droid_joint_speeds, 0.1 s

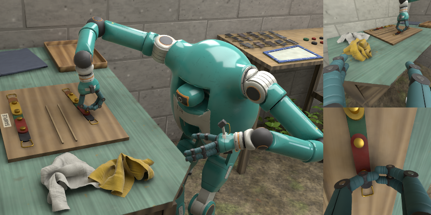R joints 97 87 -77 111 -72 86 61, 418 -303 37, -17 6 -98, -95 27 18, 0, tips 0 -5 128, 12 3 130, -12 3 130. L joints 5 62 18 134 -74 47 -130, 400 204 105, 47 -82 -33, -88 -47 -8, 126, tips 0 75 145, 12 -74 147, -12 -74 147. Torso joints 436. Base. Camera 1355 812 850, -69 -55 -48, -66 75 9

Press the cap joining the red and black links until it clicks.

[-0.06, -0.02, -0.02, 0.01, -0.05, -0.07, 0.01, 1.00, 0.000, 0.000, 0.000, 0.000, 0.000, 0.000, 0.000, 0.000, 0.000, 0.02, 0.01, -0.02, -0.01, -0.01, 0.00, 0.01, 0.00, 0.000, 0.000, 0.000, 0.000, 0.000, 0.000, 0.000, 0.000, 0.000, -0.001, 0.000, 0.000, 0.00]
